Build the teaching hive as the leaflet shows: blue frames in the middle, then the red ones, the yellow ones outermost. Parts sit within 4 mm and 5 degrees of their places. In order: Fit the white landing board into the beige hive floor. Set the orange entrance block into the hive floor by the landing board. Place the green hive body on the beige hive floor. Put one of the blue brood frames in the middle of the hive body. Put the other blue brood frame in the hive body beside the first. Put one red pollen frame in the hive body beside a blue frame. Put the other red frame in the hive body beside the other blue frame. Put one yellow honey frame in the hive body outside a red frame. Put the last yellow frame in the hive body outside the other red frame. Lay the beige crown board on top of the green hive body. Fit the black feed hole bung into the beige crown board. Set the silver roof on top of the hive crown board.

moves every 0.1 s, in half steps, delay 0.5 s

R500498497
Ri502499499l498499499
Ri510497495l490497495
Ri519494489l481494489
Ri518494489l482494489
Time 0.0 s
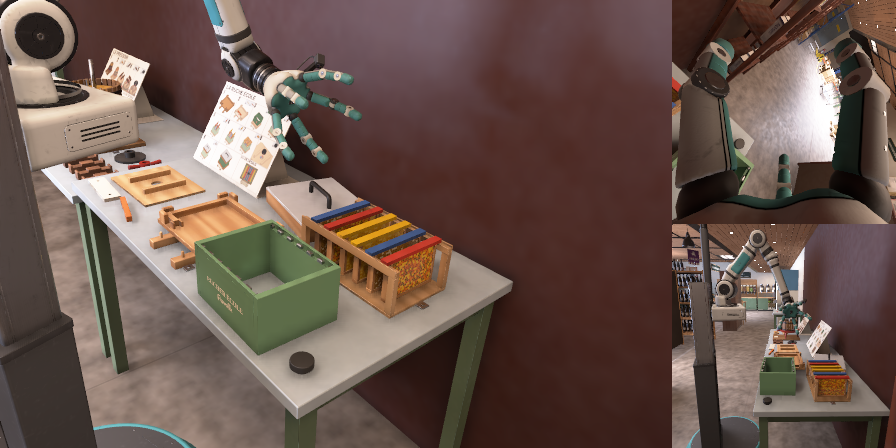C528 R502572491570529434431499427158t500410647i585472647m553573647r447573647l415472647e424463503

Ri516495489l484495489
Ri512496490l488496490
hold
Ri505499496l495499496
Ri502500499l498500499
B500502500
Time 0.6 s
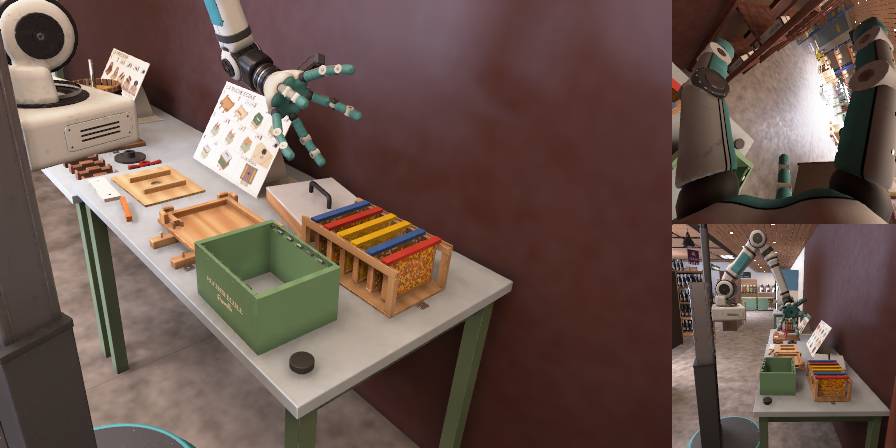C528 R502572491569529434432499427158t500410647i602467637m553573647r447573647l398467637e424463503

B499507500
B497513500
B495520500
Ri500499500l500499500 B494526499
B494532499
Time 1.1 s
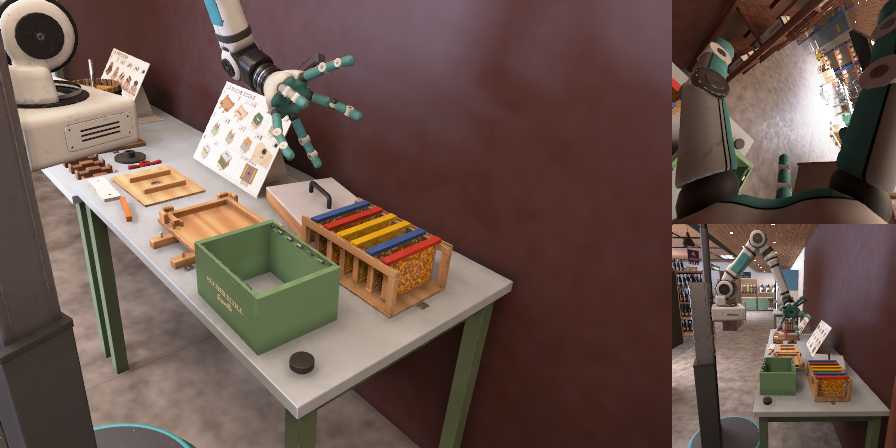C528 R502572491570529434432499427158t500410647i613464629m553573647r447573647l387464629e424463503

B493538499
B491543499
B490547499
B490551499
B489554499
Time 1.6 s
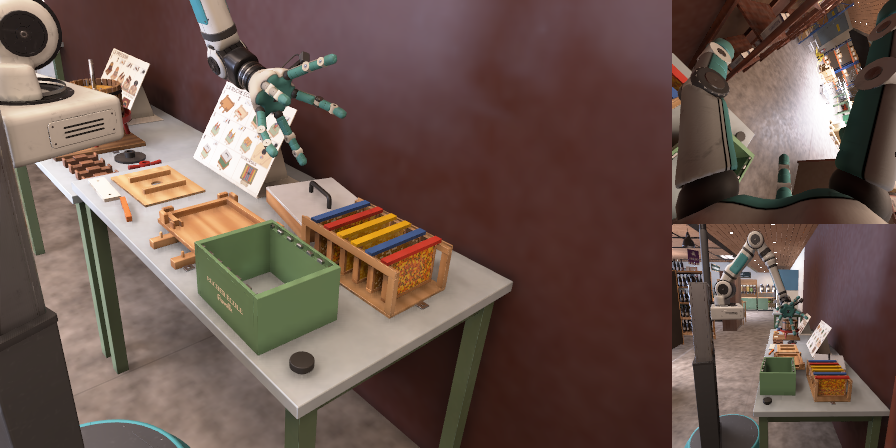C528 R493572494569529434431499427158t500410647i613463629m553573647r447573647l387463629e416463506

B488556499
B488558499
B488559499
B488559499
B488558499
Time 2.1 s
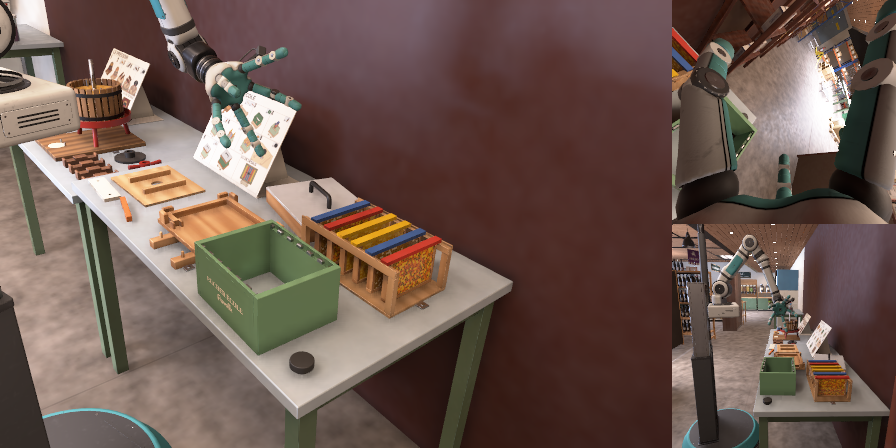C528 R469572504569529434431499428158t500410647i613463629m553573647r447573647l387463629e393463515

B489557499
B489555499
R500500497 B489552499
B490548499
B491544499
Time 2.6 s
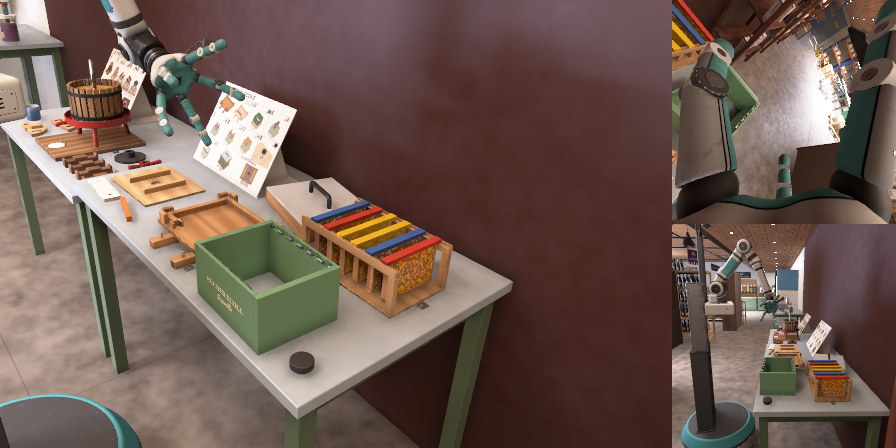C528 R438572516569529434431499428158t500410647i613463629m553573647r447573647l387463629e363463527

B492539499
B493534500
B494529500
B495523499
B497516499
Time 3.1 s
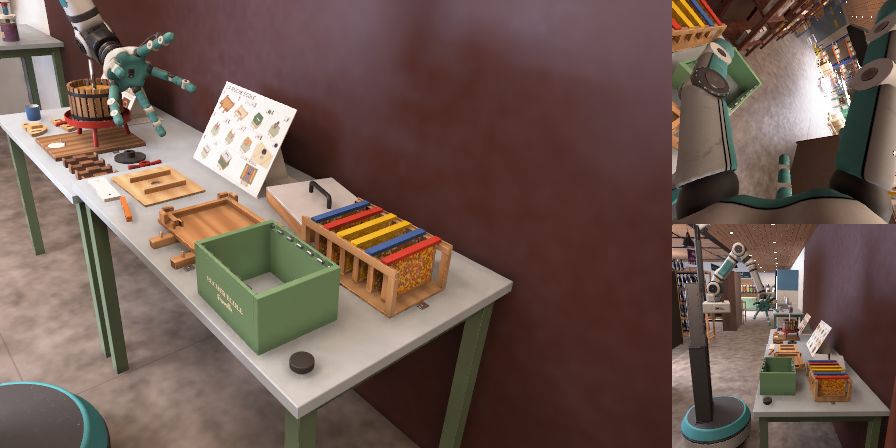C528 R411572527569529433431499428158t500410647i613463629m553573647r447573647l387463629e335463538

B498509500
hold
hold
hold
hold
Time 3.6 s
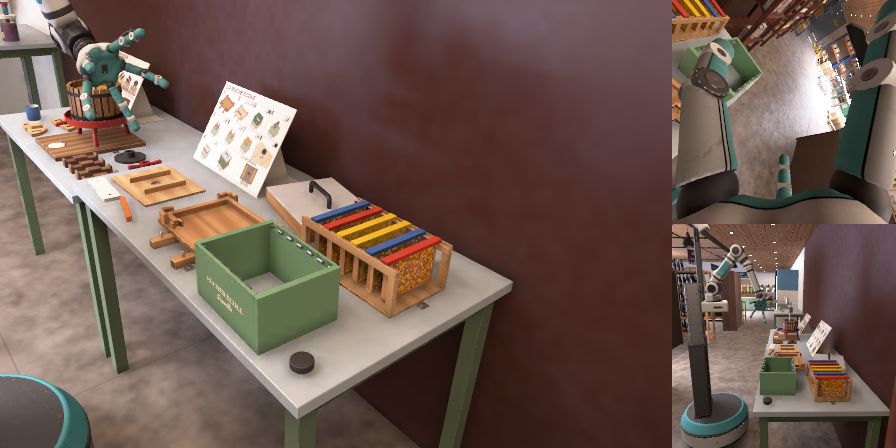C528 R395572533569529433430499428158t500410647i613463629m553573647r447573647l387463629e318463545

R491508511502500504500t500501500
R483522527505500509500t500504500m498497500r502497500
R477540543508500515500t500508500m496494500r504494500
R474556554515500520500t500510500m494492500r506492500
R471562559519500524500t500510500m494491500r506491500
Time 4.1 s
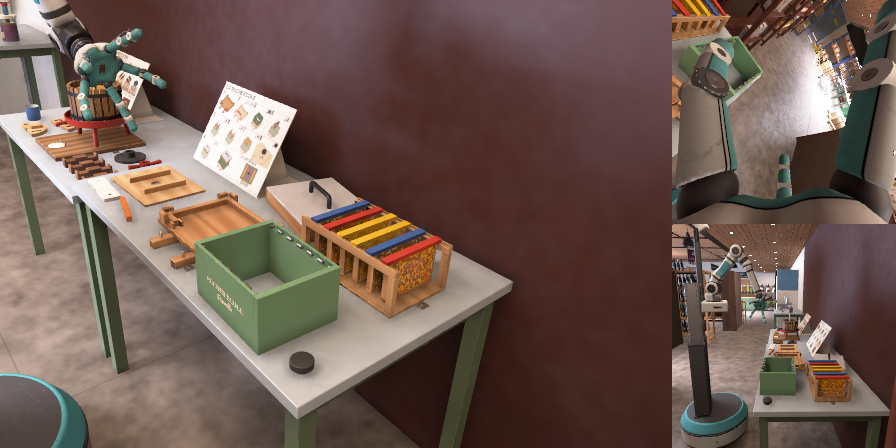C528 R395572533568529433430499428158t500410647i613463629m553573647r447573647l387463629e316463546

R469564562521500525500t500508500m494491500r506491500
R463562563524500525500t500506500m494491500r506491500
R461558566525502526500t500505500m493491500r507491500
R459558565525502526500t500505500m493491500r507491500
R459556565526504525500t500506500m493491500r507491500
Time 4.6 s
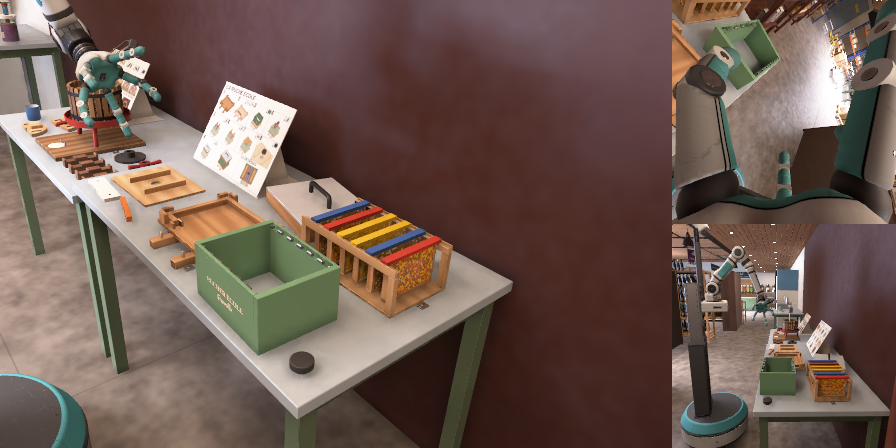C528 R389583544564543436431496428146t500419647i613463629m548566647r452566647l387463629e316465550

R459556562528504523500t500507500m493491500r507491500
R460554558528504523500t500508500m493491500r507491500
R458554556530504523500t500509500m493491500r507491500
R457554555530504523500t500509500m493490500r507490500
R460554555530504520500t500509500m497495500r503495500
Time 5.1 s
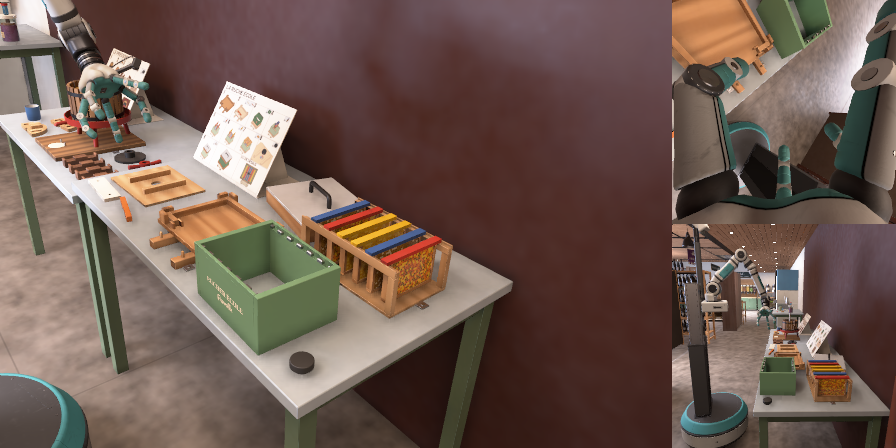C528 R378601563550569448431495428118t500429647i613463629m538552647r462552647l387463629e315468557

R460554555530506520500t500508500m497496500r503496500
R458556553531506518500t500509500m498497500r502497500
R460556555533504517500t500510500
R458556556534504515500t500503499m498497499r502497499
R457558558535504514500t500506498i498501502m496494498r504494498l502501502
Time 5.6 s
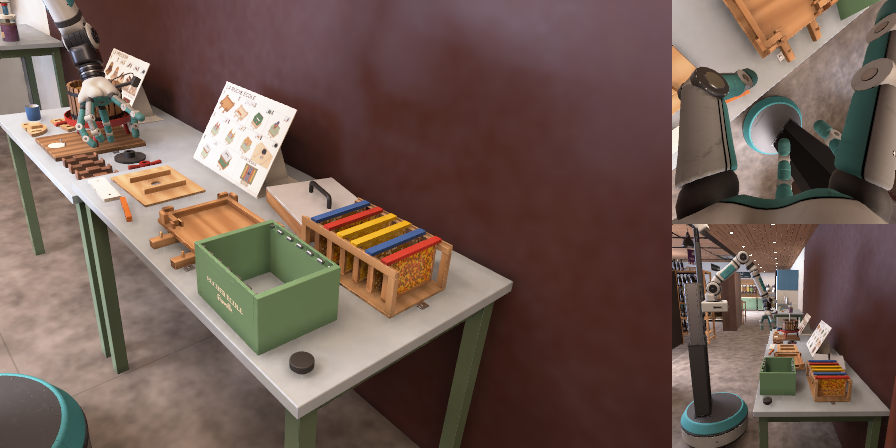C528 R366617581532589467429500430087t500442647i613463629m528539647r472539647l387463629e315472562

R456560559536504509500t500503500i500501500m500499500r500499500l500501500
R456562559533506507500t500504500m499498500r501498500
R453562560529504506500t500507499i499501501m497497499r503497499l501501501
R454562561520502504500t500500501i501499499m501502500r499502500l499499499
R454564561506500505500t500499500
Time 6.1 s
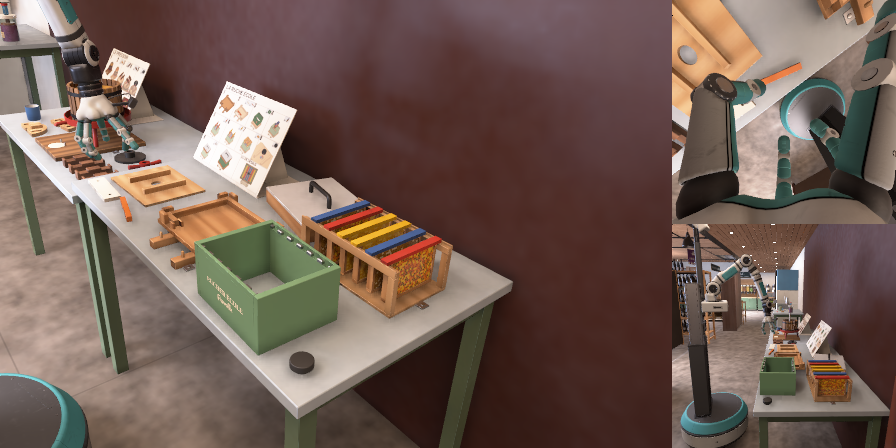C528 R354633598516598494425508435074t500453647i613463629m526535647r474535647l387463629e318478567

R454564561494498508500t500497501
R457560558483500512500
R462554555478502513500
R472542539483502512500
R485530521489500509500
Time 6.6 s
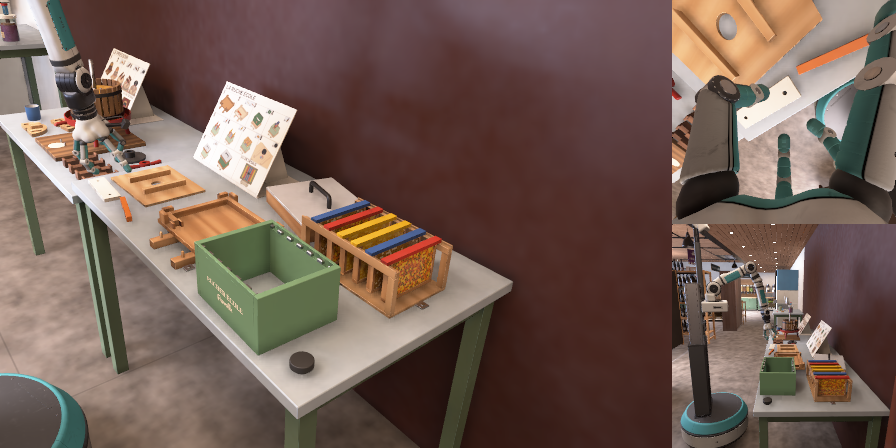C528 R342651617511598516422519441065t500459646i612464630m524533646r476533646l388464630e318491577

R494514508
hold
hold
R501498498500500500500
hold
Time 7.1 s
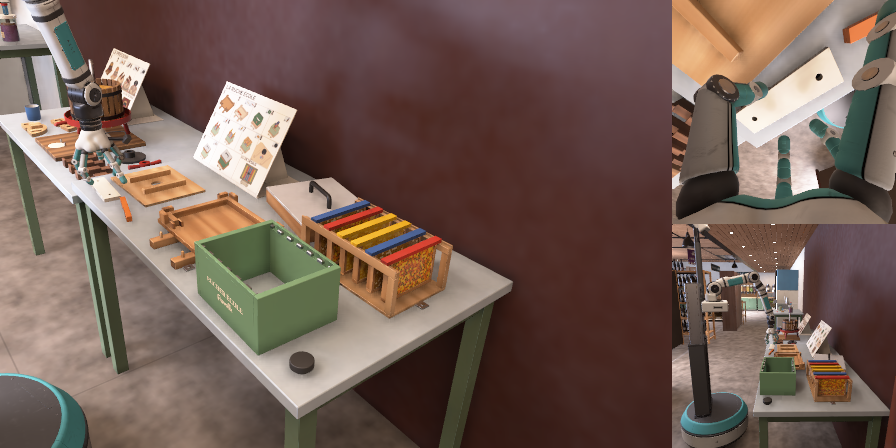C528 R332666631501600501420502439071t500457647i613463629m525535646r474535646l387463629e313510590

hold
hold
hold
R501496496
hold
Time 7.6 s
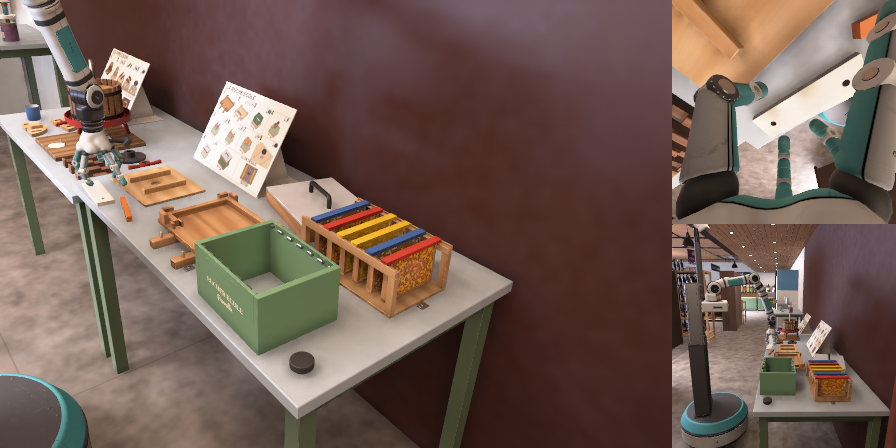C528 R331667631500600500421500439071t500457647i613463629m525535646r474535646l387463629e313512591

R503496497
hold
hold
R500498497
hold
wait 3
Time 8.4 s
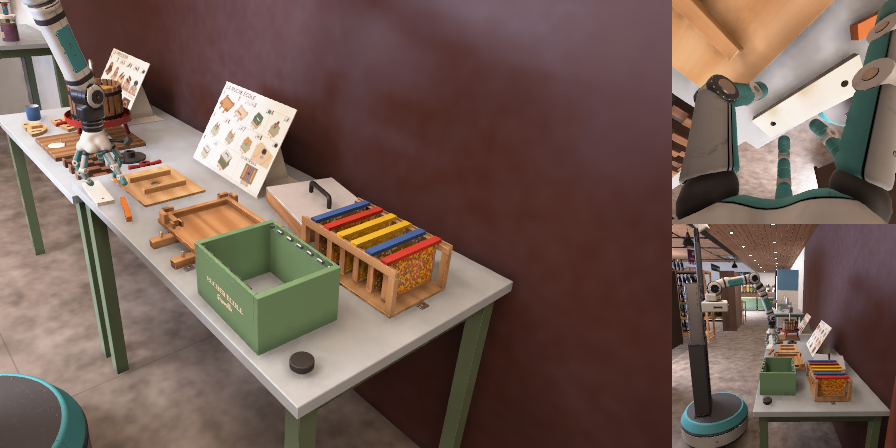C528 R332667631500600500421500439071t500457647i613463629m525535646r474535646l387463629e313512590

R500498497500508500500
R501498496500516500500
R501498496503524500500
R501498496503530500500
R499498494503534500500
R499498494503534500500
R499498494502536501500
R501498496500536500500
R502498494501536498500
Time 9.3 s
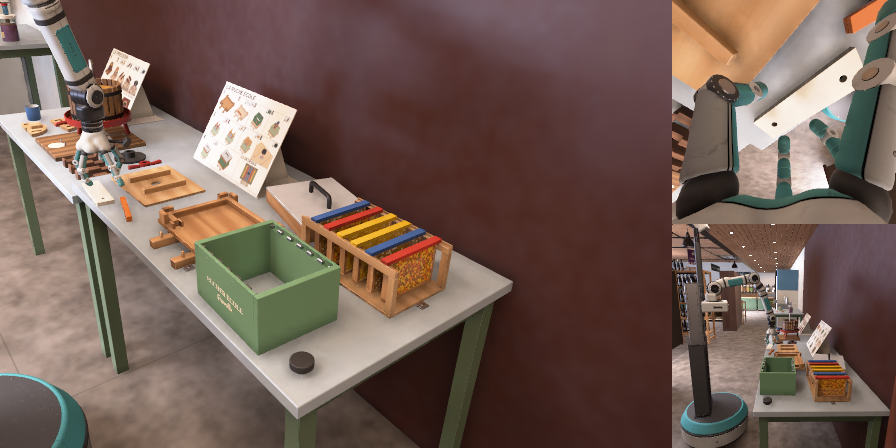C528 R332667631500600501414501448071t500457647i613463629m525535646r474535646l387463629e313512590

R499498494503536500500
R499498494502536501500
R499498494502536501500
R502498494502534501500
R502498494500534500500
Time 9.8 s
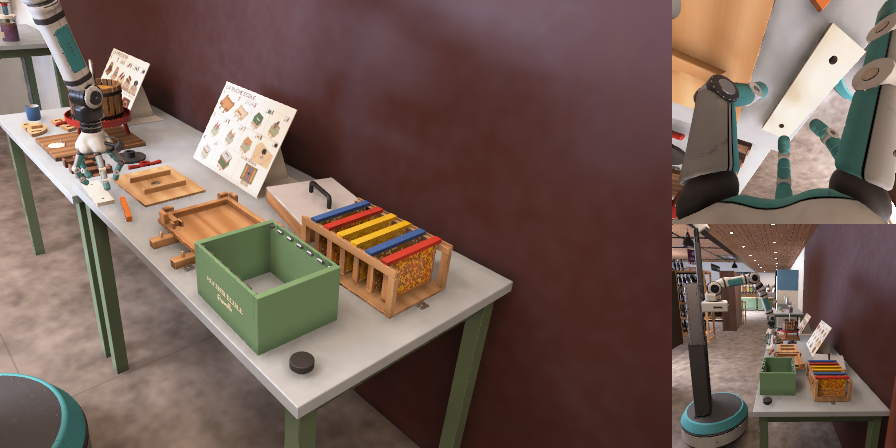C528 R332667630501600502402501480071t500457647i613463629m525535646r474535646l387463629e313511590

R499498494499536502500
R499498494500536503500
R501498496502536501500
R501498496500536500500
R499498494500536500500
